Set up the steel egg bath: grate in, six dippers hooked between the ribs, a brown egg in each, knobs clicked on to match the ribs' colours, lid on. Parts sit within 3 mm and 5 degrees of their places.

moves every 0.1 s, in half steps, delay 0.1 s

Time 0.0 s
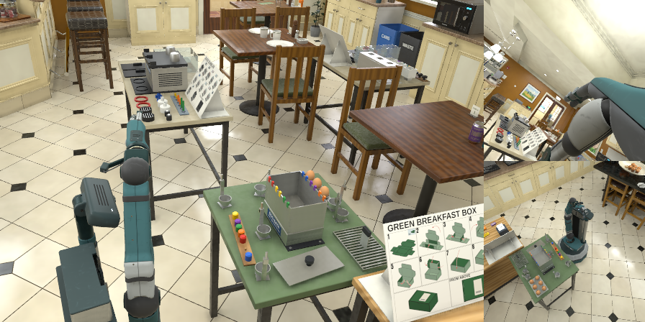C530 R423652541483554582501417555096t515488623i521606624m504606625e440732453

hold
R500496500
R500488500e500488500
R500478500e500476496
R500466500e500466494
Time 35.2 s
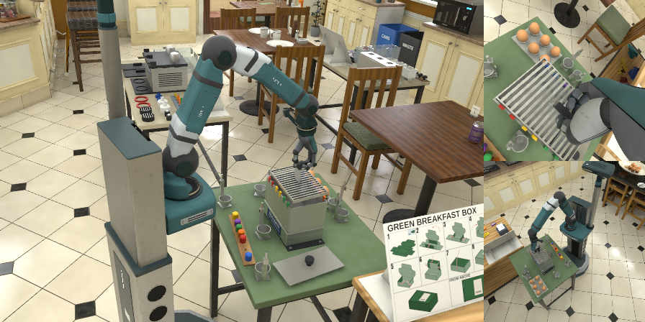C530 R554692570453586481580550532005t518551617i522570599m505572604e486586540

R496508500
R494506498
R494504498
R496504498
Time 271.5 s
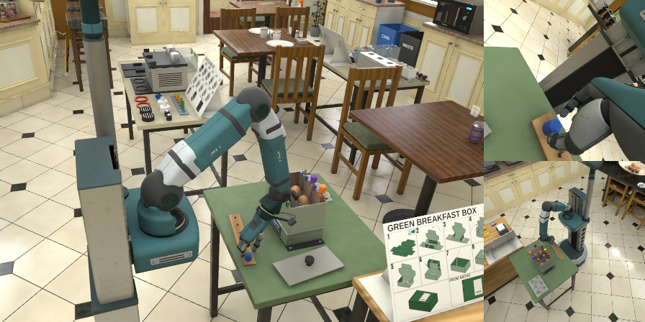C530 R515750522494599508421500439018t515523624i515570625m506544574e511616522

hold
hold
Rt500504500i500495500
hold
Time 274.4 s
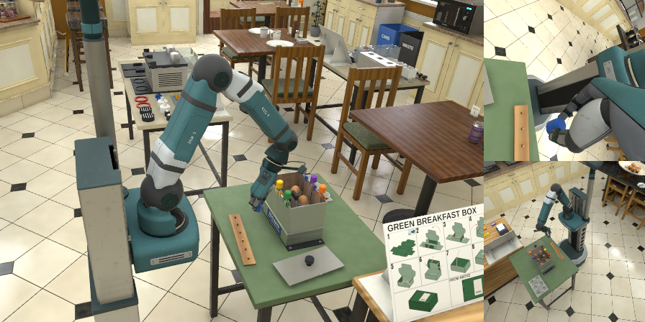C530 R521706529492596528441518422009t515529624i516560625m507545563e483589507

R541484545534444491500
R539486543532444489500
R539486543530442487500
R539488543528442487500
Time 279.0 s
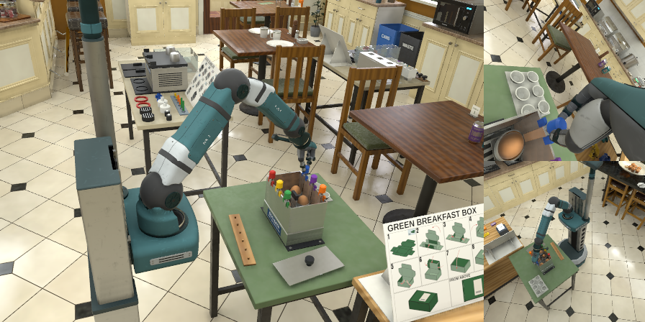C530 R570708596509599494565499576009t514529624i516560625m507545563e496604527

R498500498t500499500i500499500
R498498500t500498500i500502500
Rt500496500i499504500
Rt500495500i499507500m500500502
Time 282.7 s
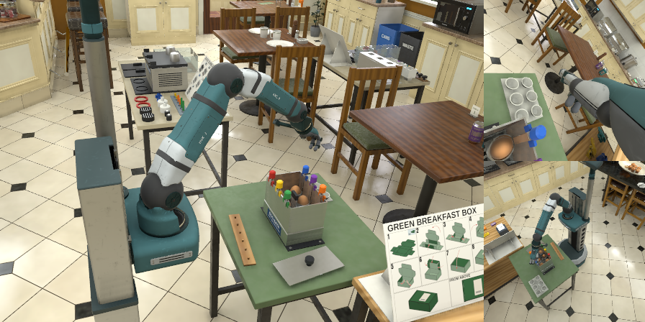C530 R569693596508599493565500576000t564596580i523577603m505580608e491599523

Rt496502499i499493496m500492496
Rt495502499i499492495m500491495
Rt502499500i500497499m500497499
hold
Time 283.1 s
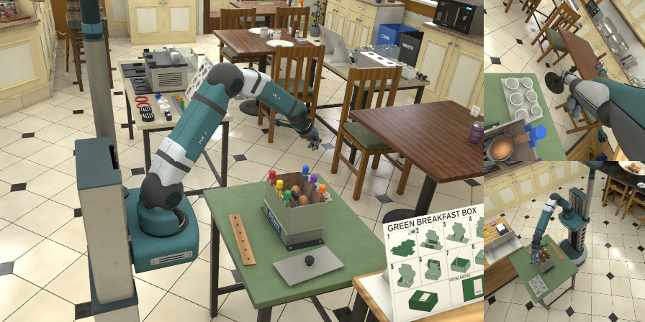C530 R569693596508599493565500576000t560598579i522568597m505571603e491599523

hold
hold
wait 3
Rt504489506
Rt503490505
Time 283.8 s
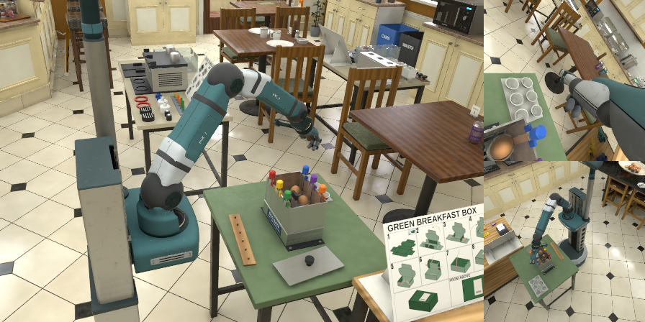C530 R569693596508599493565500576000t564596579i523568598m505570604e491599523

Rt506489504
Rt511486504
Rt513484504
Rt513483504
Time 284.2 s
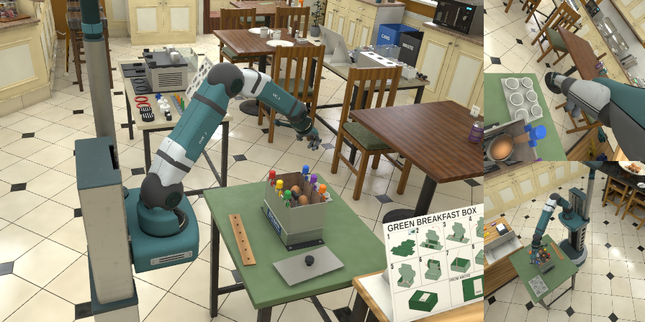C530 R569693596508599493565500576000t573580586i523568598m505570604e491599523

Rt511483503
Rt510483502
Rt508483501
Rt508484500
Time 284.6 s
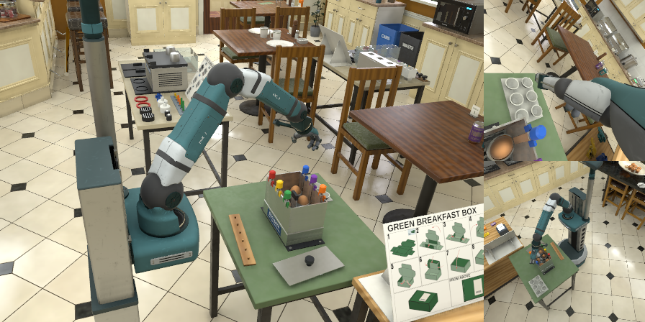C530 R569693596508599493565500576000t587559590i523568598m505570604e491599523

Rt507484499
Rt507484498
R500496498t505486498
R500482488498502502500t504486498
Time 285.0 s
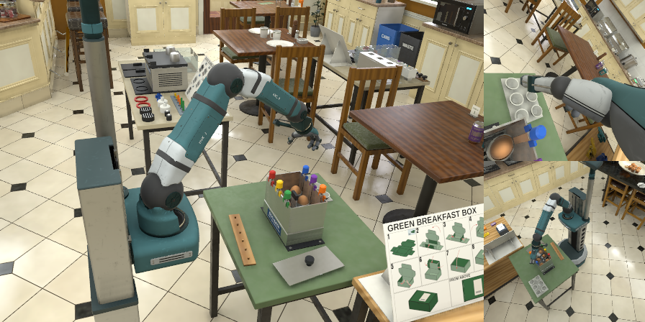C530 R569693596508599493565500576015t595539589i523568598m505570604e491599523

R499472472496504504500t503486498
R499486444492506508500t502490499
R498510416488510514500t500494501
R500524400484514518500t499497502
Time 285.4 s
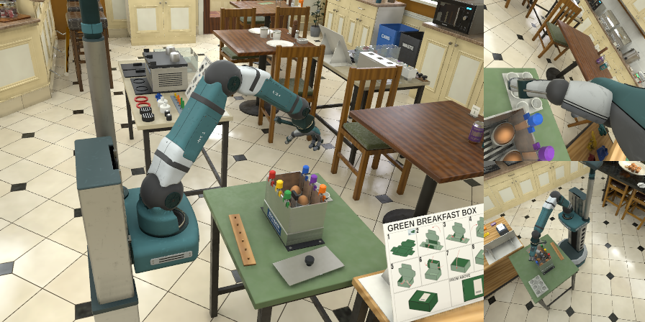C530 R569690588504599489567505574029t599525588i523568598m505571604e490597520

R500526394484514518500
R497528392486514518500t498499502
R497528392486516520500t498499502
R501526392486516520500t498499502
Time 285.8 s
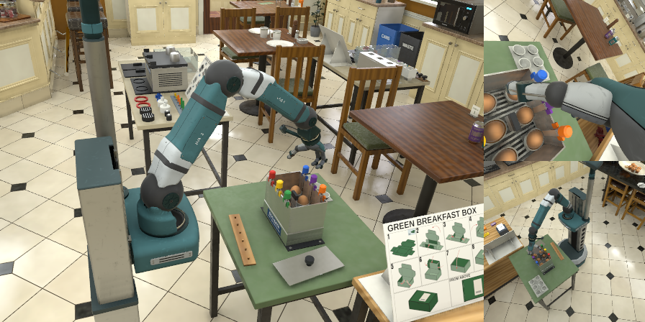C530 R568696566489597480573521565031t597522590i523568598m505571604e490594514

R501526392488518520500t498499502
R501526390488518520500t498499502
R499530390488518520500t498499502
R500536394490518520500t498499502
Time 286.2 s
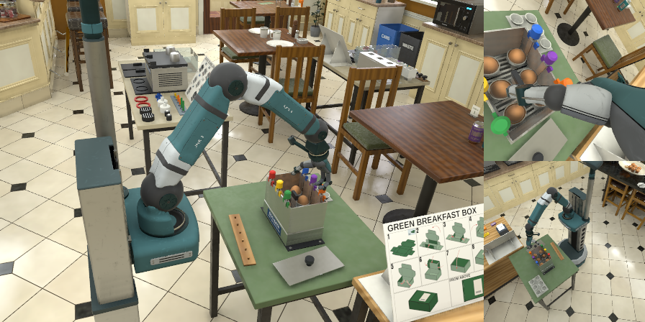C530 R567701543472593474576537553033t594521593i523568598m505571604e493594508

R500544398492520520500t498499502
R500562408492518518500t498499502
R502578422494514516500t498499502
R501592444496510512500t498499502
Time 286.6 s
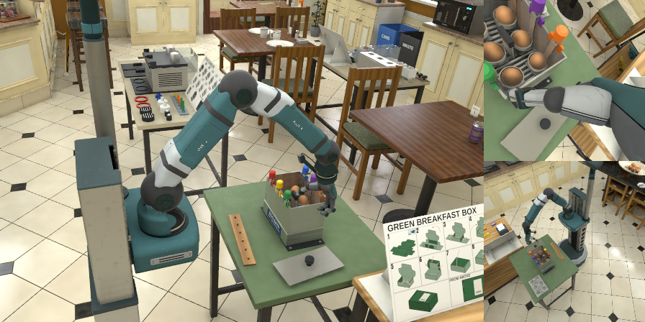C530 R566712524457586474576550540034t592520595i523568598m505571604e500597503

R499600464498508506500t498499502
R500604482500504502500t498499502
R500598494t498499502
R500578498t498499502
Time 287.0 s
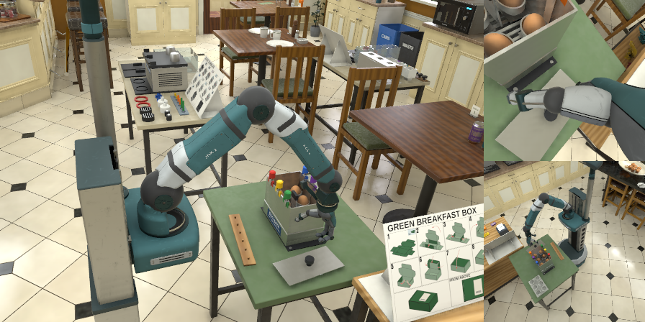C530 R566730517451584475576555536035t590519598i523568598m505571604e512607502

R500556500t498499502
R500530500t498499502
Rt498499502
Rt498499502
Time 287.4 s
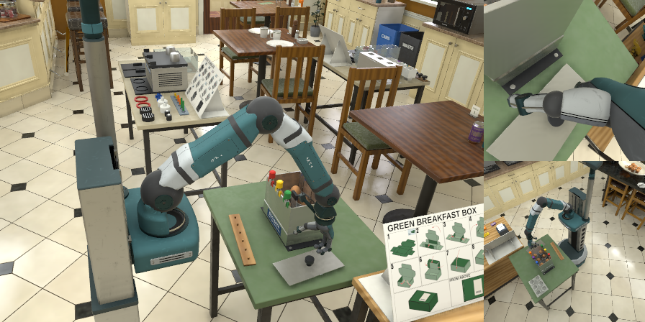C530 R566743517451584475576555536036t587518601i523568598m505571604e518614503

R498498500500500500500t495498504
Rt488497508
R500500500t483496511
Rt479497512
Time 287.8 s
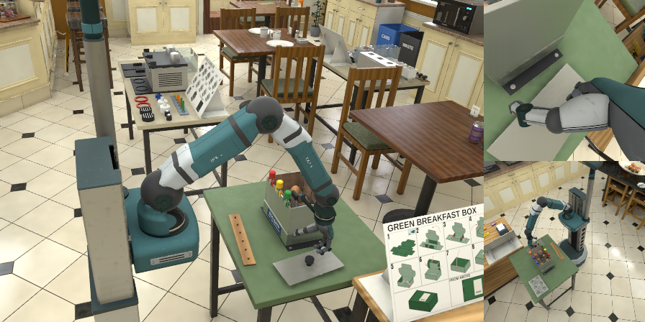C530 R566743517451584475576555536038t581516606i523568598m505571604e518614503

Rt476495511
Rt476495509
Rt477499506
Rt479502504
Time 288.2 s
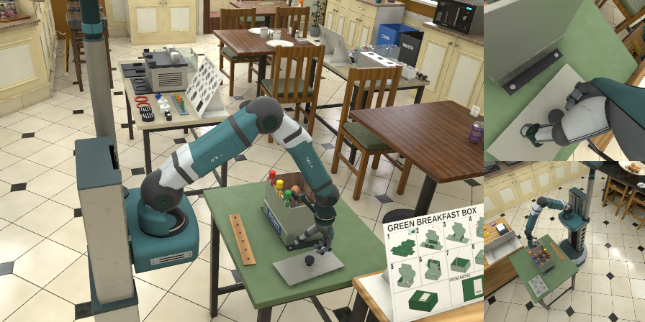C530 R566743517451584475576555536045t549509621i523568598m505571604e518614503

Rt481503502
Rt481502501
Rt483502500
Rt489501500
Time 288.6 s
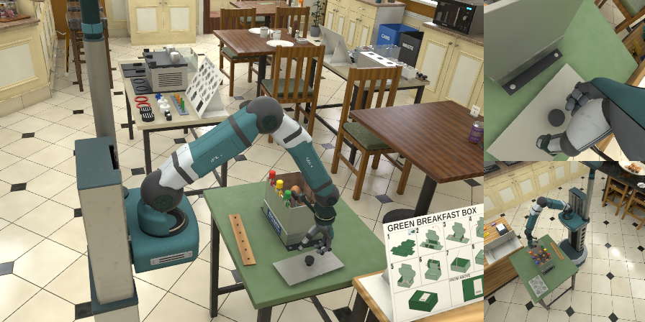C530 R566743517451584475576555536042t526512624i523568598m505571604e518614503

R500514500
R500530500
R500540500
R500540500
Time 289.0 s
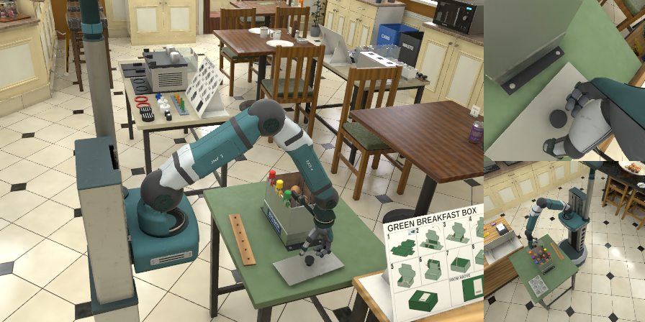C530 R566747517451584475576555536041t515513624i523568598m505571604e519616504

R498534498
R496524498
R496512498
R496504498
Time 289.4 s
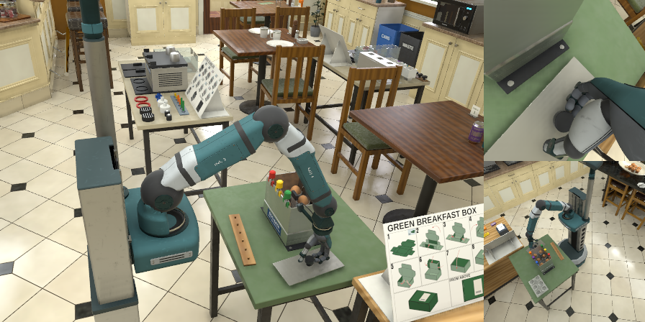C530 R566753517451584475576555536041t515513624i523568598m505571604e522621504

hold
hold
Rt500507500
Rt498513501
Rt499519498
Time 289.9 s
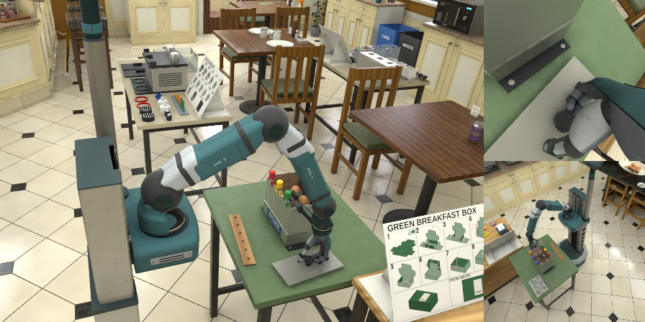C530 R565753517451584475576555536041t515513624i523568598m505571603e522621504

Rt502525494
Rt503524492
Rt504523490
Rt503523490
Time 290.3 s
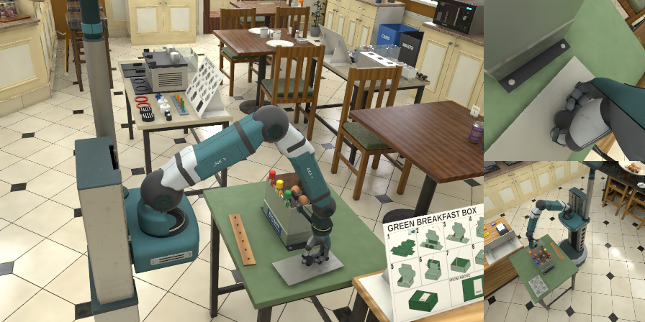C530 R565753517451584475576555536022t515532623i523568598m505571603e522621504

Rt503523489
Rm500497501
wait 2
R502490500
R502476500
